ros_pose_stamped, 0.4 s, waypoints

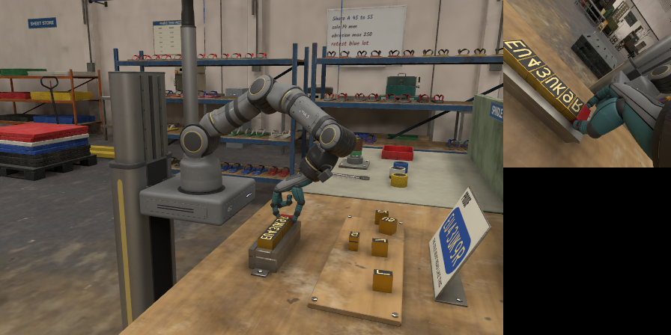R 405 -221 60, -1 -1 -100, -100 -1 1, 14, tips 14 21 104, 13 59 105, 6 37 53. Base. Camera 650 -1090 385, -35 91 -22, 93 36 0
pose: {position: {x: 0.4049, y: -0.2207, z: 0.0595}, orientation: {x: 0.711, y: -0.703, z: 0.000, w: 0.007}}
gripper: {position: 0.0143}
thumb: {thumb_x: 0.0136, thumb_y: 0.0212, thumb_z: 0.1038}
index: {index_x: 0.0125, index_y: 0.0587, index_z: 0.1046}
middle: {middle_x: 0.0057, middle_y: 0.0374, middle_z: 0.0527}
base: {forward: 0.0000, left: 0.0000, turn_left: 0.000}

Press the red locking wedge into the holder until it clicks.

pose: {position: {x: 0.4051, y: -0.2206, z: 0.0623}, orientation: {x: 0.711, y: -0.703, z: -0.001, w: 0.007}}
gripper: {position: 0.0000}
thumb: {thumb_x: 0.0136, thumb_y: 0.0212, thumb_z: 0.1029}
index: {index_x: 0.0126, index_y: 0.0578, index_z: 0.1046}
middle: {middle_x: 0.0058, middle_y: 0.0375, middle_z: 0.0526}
base: {forward: -0.0001, left: 0.0000, turn_left: 0.000}
